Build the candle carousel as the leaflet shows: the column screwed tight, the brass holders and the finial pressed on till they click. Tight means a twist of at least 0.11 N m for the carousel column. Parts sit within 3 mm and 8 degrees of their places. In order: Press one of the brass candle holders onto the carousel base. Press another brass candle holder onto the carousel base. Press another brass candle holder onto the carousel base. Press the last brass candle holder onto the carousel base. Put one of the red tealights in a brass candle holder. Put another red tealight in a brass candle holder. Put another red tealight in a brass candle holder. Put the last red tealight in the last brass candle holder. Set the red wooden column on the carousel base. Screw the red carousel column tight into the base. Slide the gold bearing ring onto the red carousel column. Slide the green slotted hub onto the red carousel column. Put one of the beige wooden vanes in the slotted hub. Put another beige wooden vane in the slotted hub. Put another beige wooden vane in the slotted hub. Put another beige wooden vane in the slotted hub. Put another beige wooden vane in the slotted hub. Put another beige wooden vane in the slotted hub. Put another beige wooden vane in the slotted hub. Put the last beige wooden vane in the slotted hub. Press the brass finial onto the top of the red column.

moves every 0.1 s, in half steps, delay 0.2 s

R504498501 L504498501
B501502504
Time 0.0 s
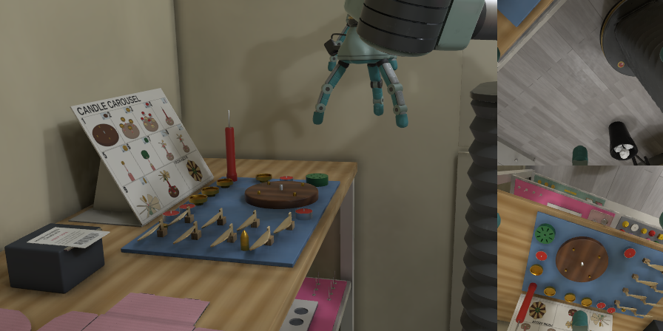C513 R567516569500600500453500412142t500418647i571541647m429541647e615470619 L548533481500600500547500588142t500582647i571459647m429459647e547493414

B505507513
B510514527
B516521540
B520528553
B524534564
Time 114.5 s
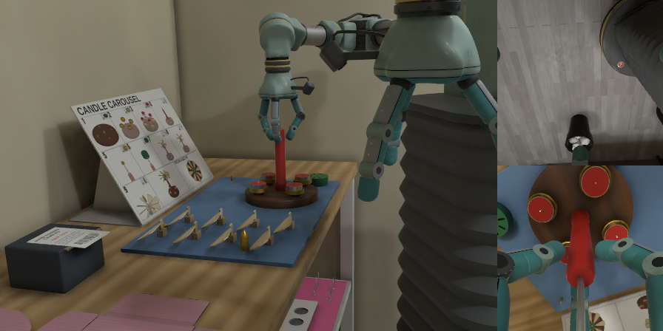C513 R515556566500600500405500470033t500476646i521512646m479512646e574501605 L542533380500600500485500599142t500582647i571459647m429459647e581493324

R504494500500376500500
R504494500500366500500
R503494499500364500500
R502496501500364500500
R502498501500362500500
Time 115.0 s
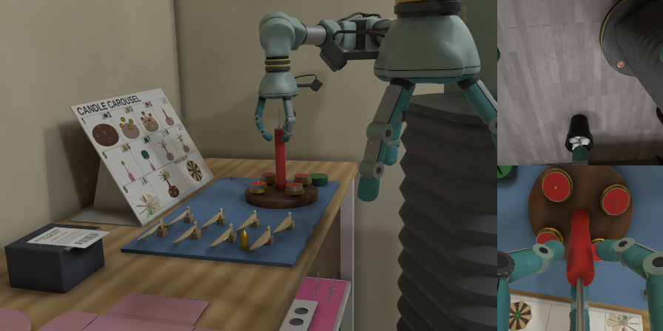C513 R515555566500600500452500412034t500475647i522512646m478512647e574500605 L542533380500600500485500599142t500582647i571459647m429459647e581493324

R502498501500362500500
R503498499499362502500
R503496499499362502500
R504496500500362500500
R504496500500362500500
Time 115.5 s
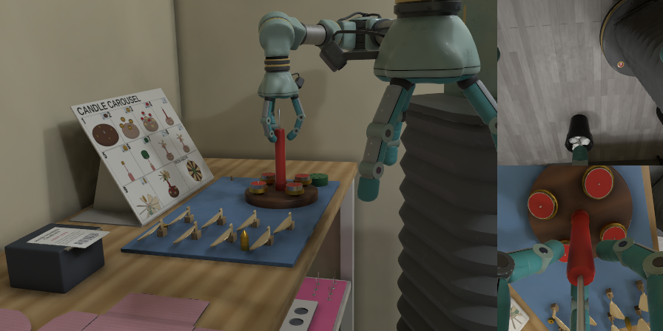C513 R515555566500600500546500411034t500475647i522512646m478512647e574500604 L542533380500600500485500599142t500582647i571459647m429459647e581493324

R503498499500362500500
R503498499500362500500
R503498499500362500500
R503498499500362500500
R503498499499362502500
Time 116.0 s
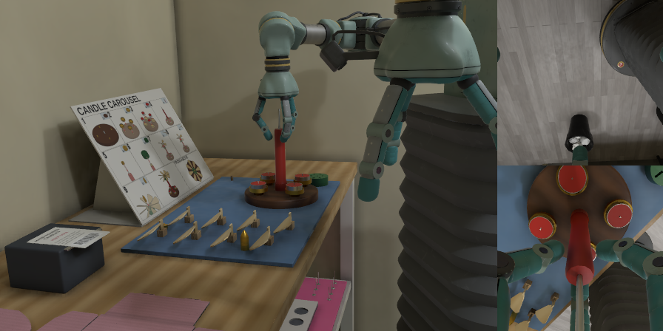C513 R515555566500600500599500489034t500475647i522512646m478512647e574500605 L542533380500600500485500599142t500582647i571459647m429459647e581493324

R502498501499362502500
R504496501499364502500
R504496501500364500500
R504496500500364500500
R503498499500362500500
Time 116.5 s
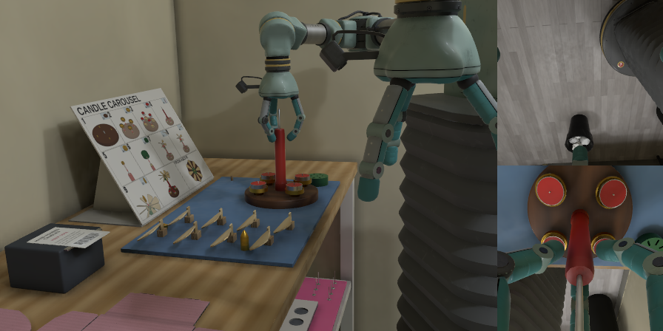C513 R515555566500600500564500577034t500475647i522512646m478512647e574499605 L542533380500600500485500599142t500582647i571459647m429459647e581493324

R503498499500364500500
R503498499500370500500
R503498499500386500500
R503498499500422500500
hold
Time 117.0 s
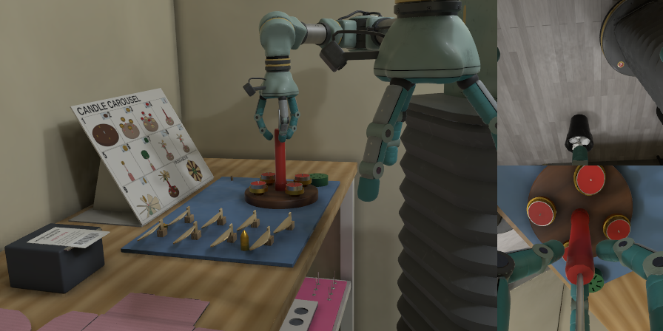C513 R515555566500600500474500596034t500475647i522512646m478512647e574499605 L542533380500600500485500599142t500582647i571459647m429459647e581493324

hold
hold
R503496499500500500500
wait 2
R502498501
Rt500505500i493496500m505498500
Ri491495500
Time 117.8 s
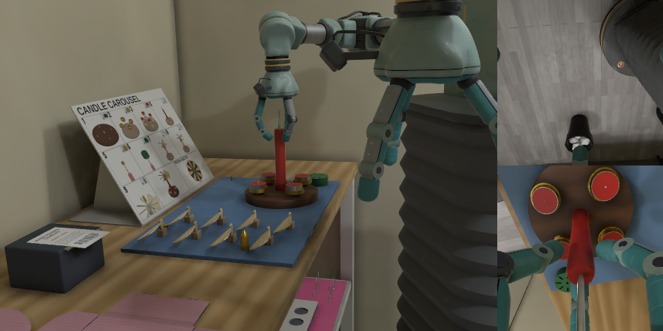C513 R515555566500600500450500587034t500475647i522512646m478512647e574499605 L542533380500600500485500599142t500582647i571459647m429459647e581493324

Rt500505500i496498500m505497500
Rt500505500i496497500m505497500
Rt500505500i500500499m505497500
Rt500509496i487492494m512493494
Rt500517491i476486485m522487486
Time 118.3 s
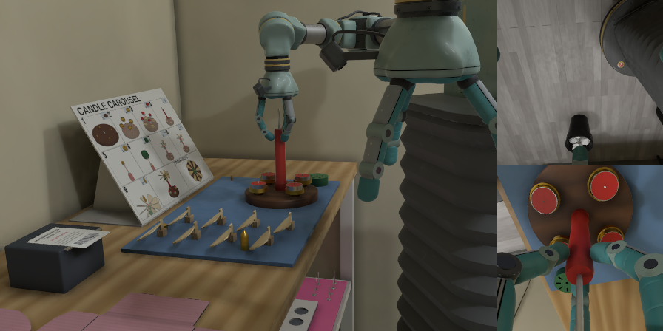C513 R515555566500600500450500587022t500481647i517509647m483510647e574499605 L542533380500600500485500599142t500582647i571459647m429459647e581493324

Rt500521488i472484481m525485481
R503498499500518500500t500519489i474485482m524486483
R504498500500550500500t500520489i473485482m524486483
R504498500500588500500t500520488i472485481m525486482
R504500500500616500500t500521488i471485480m526485481
R504502500500630500500
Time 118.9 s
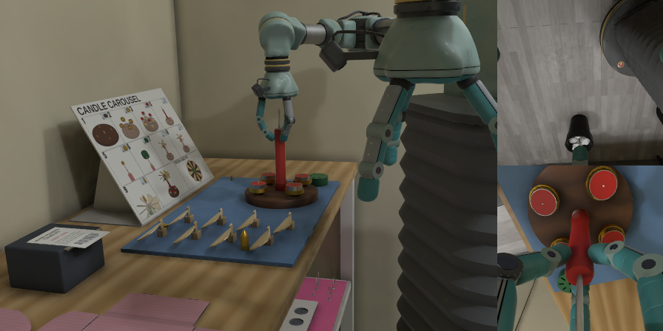C513 R515556566500600500458500591018t500482646i515508646m485509646e574499605 L542533380500600500485500599142t500582647i571459647m429459647e581493324

R504502500500636500500t500523486i469483477m528484478
R503502499500636500500t500526484i466482473m531482474
R503504499500638500500t500529482i463480469m534480471
R503502499500638500500t500530481i462480467m535479469
R504502500500638500500t500529480
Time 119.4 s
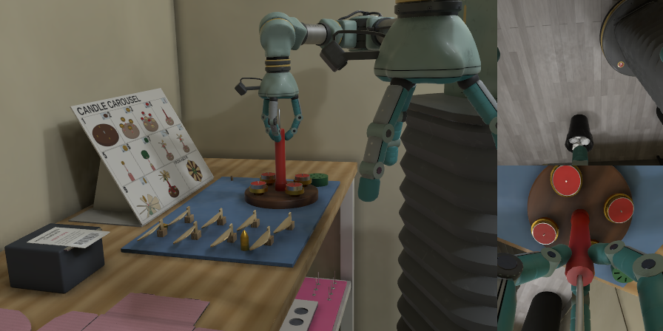C513 R515556566500600500544500590018t500483646i515508646m486509646e574499605 L542533380500600500485500599142t500582647i571459647m429459647e581493324

R503502499500638500500
R502502501500638500500
R503502499500638500500
R504502501500638500500
R504502500500638500500
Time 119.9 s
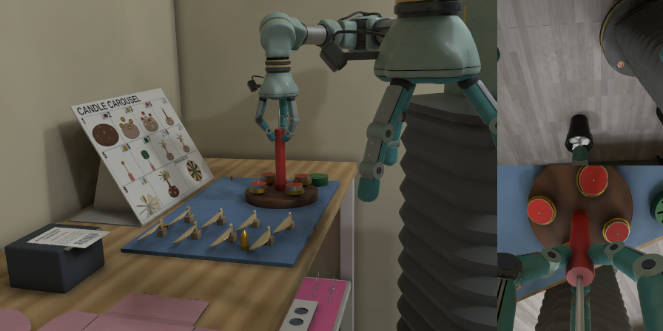C513 R515556566500600500599500513018t500483645i515508646m486509646e574500605 L542533380500600500485500599142t500582647i571459647m429459647e581493324

R504502501500638500500
R503502499500638500500e496502500
R502502501500638500500
R504502501500638500500
R504502501500638500500
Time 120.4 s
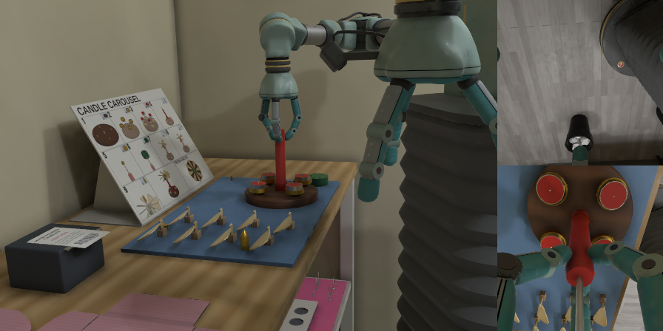C513 R515556566500600500566500425018t500483645i515508646m486509646e574500605 L542533380500600500485500599142t500582647i571459647m429459647e581493324

R504502500500638500500
R504502500500638500500
R504502500500638500500
R504502501500636500500
R504502500500632500500
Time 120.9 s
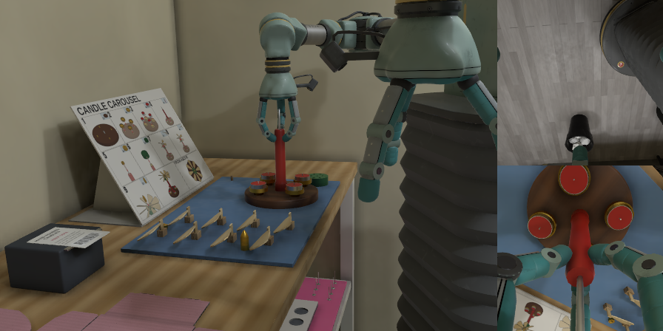C513 R515556566500600500474500403018t500483645i515508646m486509646e574500605 L542533380500600500485500599142t500582647i571459647m429459647e581492324

R504502500500624500500
R504502500500598500500t500528482i461482468
R504502500501560498500
Ri459485468m530474470
hold
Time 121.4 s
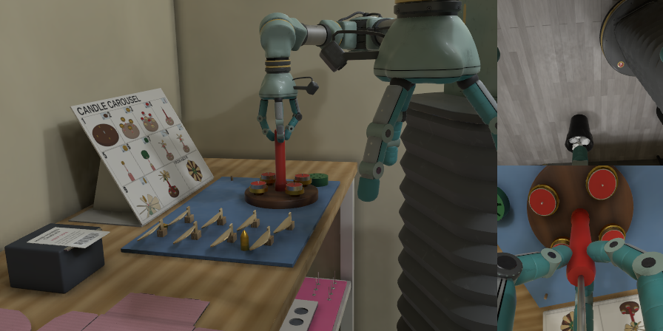C513 R515556566499600500408499461018t500483645i517505646m489512645e574500605 L542533380500600500485500599142t500582647i571459647m429459647e581492324

Rt501528482i458487467m529471469
hold
Rt500511493i473493484m516482486
Rt500479502i512507501m491505499
Rt500470505i520511505
R504500501500500500500t500470505m492506498
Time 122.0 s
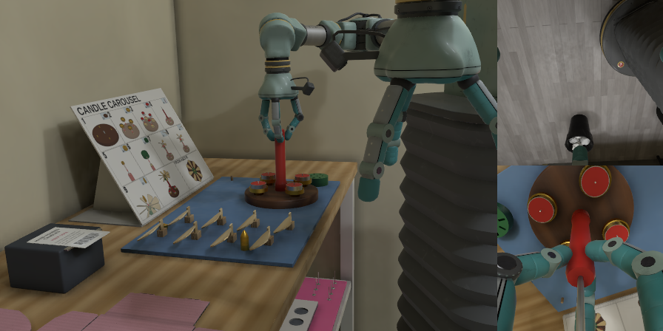C513 R515556566500600500404500472019t500483645i517504645m489513645e574501605 L542533380500600500485500599142t500582647i571459647m429459647e581492324

Rt500469501i521512504m490507499
Rt500469497i520514501m484506502
Rt500469495i520515500m481506503
Rt500470491i520516498m485503503
Rt500474489i520515495m491501501
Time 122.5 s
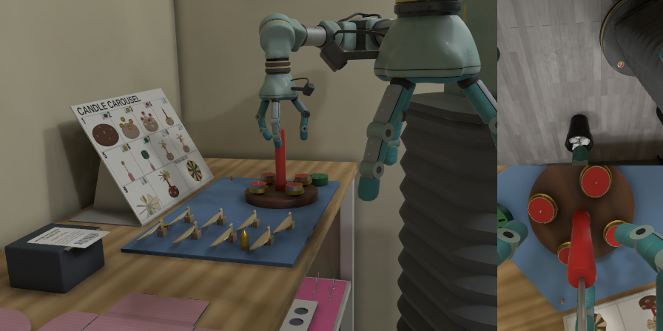C513 R515557566500600500404500472083t500435648i545521651m473521644e574500605 L542533380500600500485500599142t500582647i571459647m429459647e581492324

R503498499t500479491i520514494
Rt500487494i520513492
Rt500491496i520512490
Rt500491495i519511487m500499500
Rt500492495i518510486
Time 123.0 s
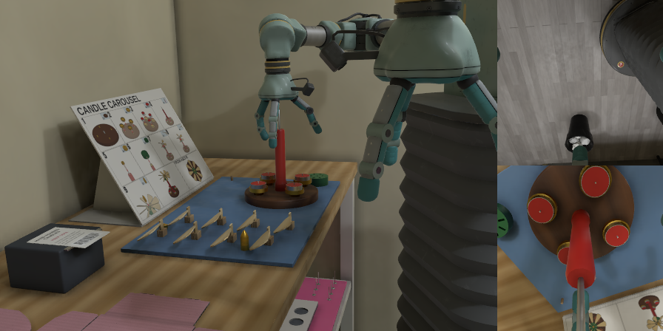C513 R515557566500600500404500472137t500401636i574543644m461523646e574501605 L542533380500600500485500599142t500582647i571459647m429459647e581492324

Rt500492494i513508489
R503488499t500493494i508505493
R504468500t500496495i505503495
R503436499t500498498
R504400500i504502497
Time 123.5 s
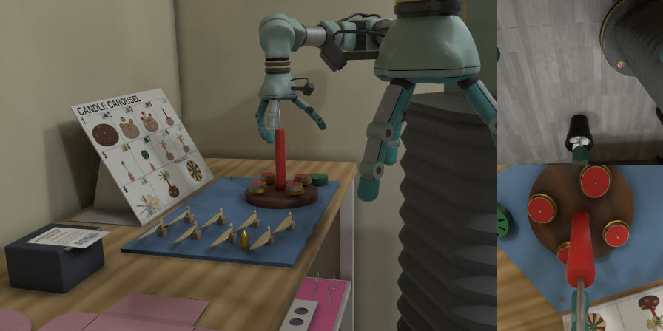C513 R515556566500600500404500472142t500389627i594554630m461522646e574501605 L542533380500600500485500599142t500582647i571459647m429459647e581492324

R497388486500494500500
R486400458501484498500e424518474
R468444424500470494500e394522459
R451498395501458492500e379516447
R438540379502450490500e373516434
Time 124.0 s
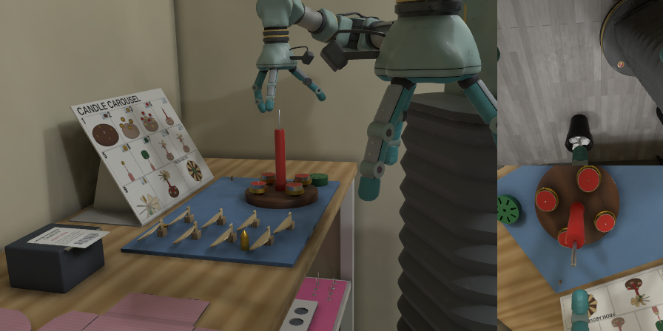C513 R514538563500600500406500467142t500388626i598557627m461522646e569501603 L542533380500600500485500599142t500582647i571459647m429459647e581492324

R428566377501448492500e376522425
R419574385501446492500e380524415
R412578393499446491500e388526410
R404578403497444490500
R394578412497444490500
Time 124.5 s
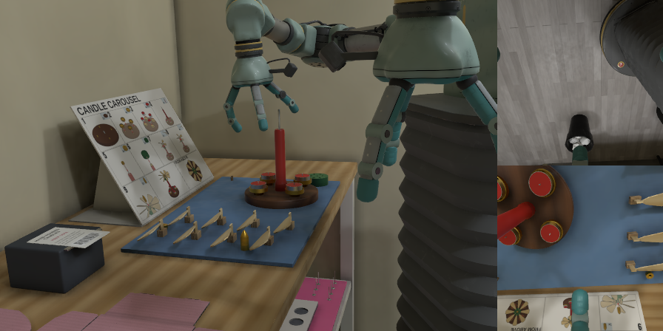C513 R499547539507600502423507436142t500388626i598556627m461522646e544505590 L542533380500600500485500599142t500582647i571459647m429459647e581493324

R385578424497444490500
R377578433495446492500
R378574444495448492500
R380572456495452492500
R399566467496460494500
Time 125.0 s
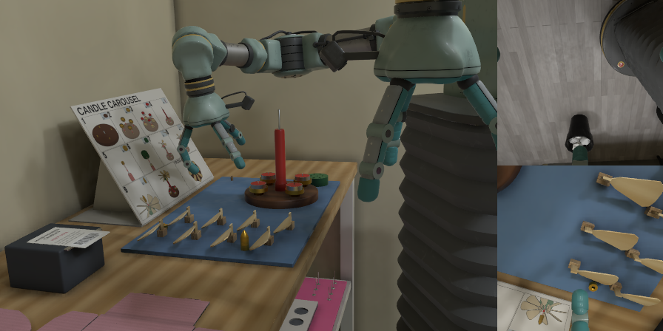C513 R476564522515599504455510411142t500388626i598556627m461522646e524510568 L542533380500600500485500599142t500582647i571459647m429459647e581493324

R427558479497472497500e457508392
R457542489498482499500e476508427
R482524498e490502462
Re496506482
hold
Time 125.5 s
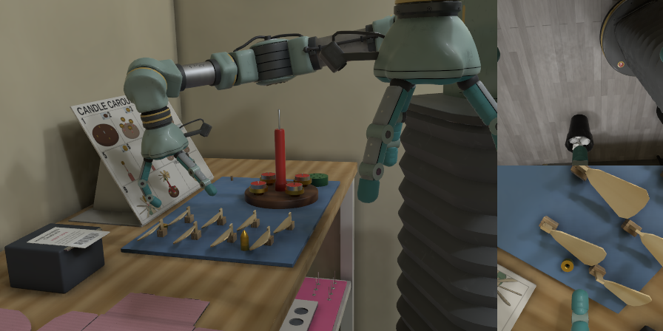C513 R459576516518598506477510403142t500388626i598556627m461522646e512511544 L542533379500600500485500599142t500582647i571459647m429459647e581493324

R503498503
hold
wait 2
R503498503
hold
hold
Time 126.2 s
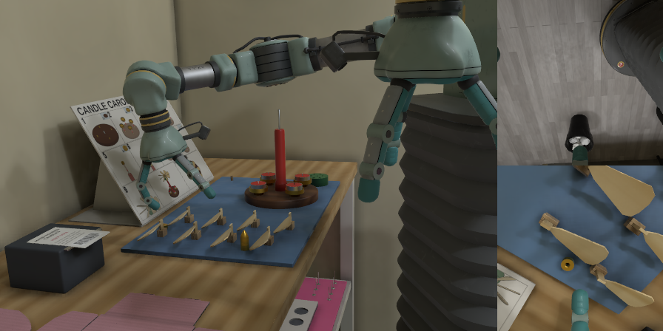C513 R458577516518598506478510403142t500388626i598556627m461522646e512512543 L542533379500600500485500599142t500582647i571459647m429459647e581493324

hold
R502498501
hold
hold
R504510501
R504526501
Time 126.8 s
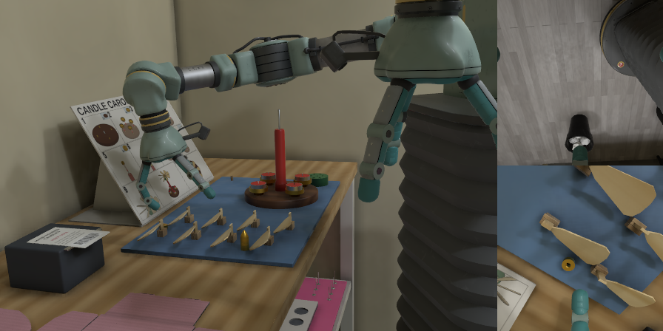C513 R458577516518598506478510403142t500388626i598556627m461522646e512512543 L542533379500600500485500599142t500582647i571459647m429459647e581493324

R504546501
R504554501
R504550501
R504536501
R504518501
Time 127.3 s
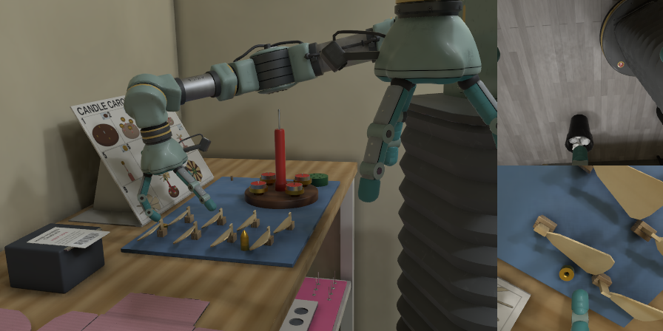C513 R458585516518598506478510403142t500388626i598556627m461522646e512516541 L542533379500600500485500599142t500582647i571459647m429459647e581493324

R506506507
R512500519
R517498534
R519498546
R519498546
